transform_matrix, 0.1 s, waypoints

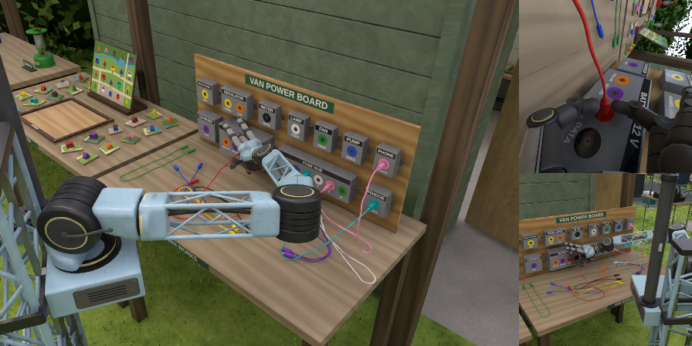R 618 545 108, -11 91 -40, -18 38 91, 17, tips 0 -21 158, 30 124 157, 0 19 160, -30 124 158. Base. Camera 178 -888 985, 29 79 -54, 94 -34 1
matrix: -0.978 -0.182 -0.105 0.618 -0.169 0.381 0.909 0.545 -0.125 0.906 -0.403 0.108; gripper: 0.017; thumb: 0.000 -0.021 0.158; index: 0.030 0.124 0.157; middle: 0.000 0.019 0.160; ring: -0.030 0.124 0.158
base: 0.000 0.000 0.000

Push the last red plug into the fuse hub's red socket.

matrix: -0.977 -0.189 -0.102 0.577 -0.168 0.378 0.911 0.515 -0.134 0.906 -0.401 0.113; gripper: 0.016; thumb: 0.000 -0.022 0.159; index: 0.030 0.124 0.158; ring: -0.030 0.124 0.157
base: 0.000 0.000 -0.001
